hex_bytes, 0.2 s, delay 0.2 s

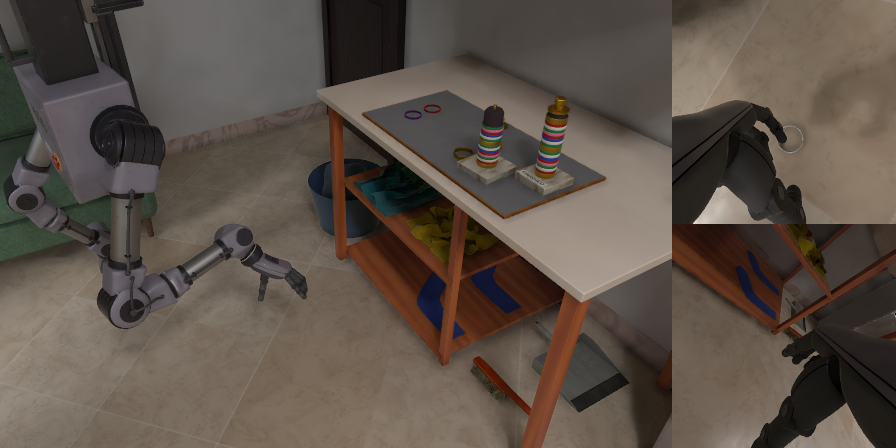R -191 1051 1102, 7 97 -23, 99 -3 16, 96, tips 15 -12 123, 26 105 124, 5 106 125, -16 106 122, -40 102 103. L -781 1285 1432, 47 82 -34, 57 -57 -59, 35, tips 15 -13 113, 24 -81 115, 5 -44 74, -11 -40 66, -27 -38 59. Base. Camera 1363, -2 59 80, 100 4 0

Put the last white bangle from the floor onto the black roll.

80080080080080080000080080080080080080080080080080080080080080080081675C86A99E7E7745B088017DE7FD7F782E7EA8008007F48008008008008007F3800800800
